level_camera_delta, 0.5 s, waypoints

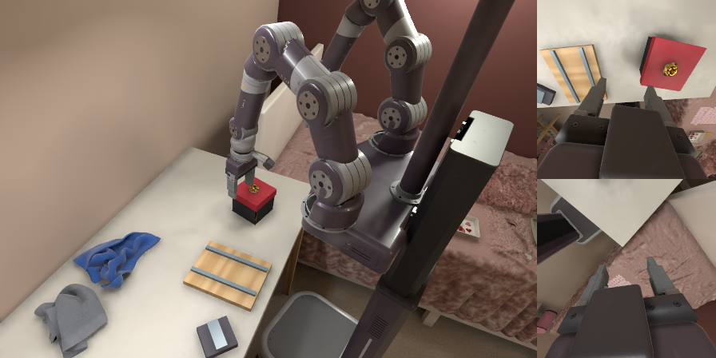R 228 640 1079, 0 100 -1, -51 1 86, 70. L -24 720 822, 0 100 1, 60 -1 80, 70. Base. Camera 1676, 6 63 77, 100 -9 0

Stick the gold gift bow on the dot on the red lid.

R500500501500500500500 L478494446499500501500 B500500500
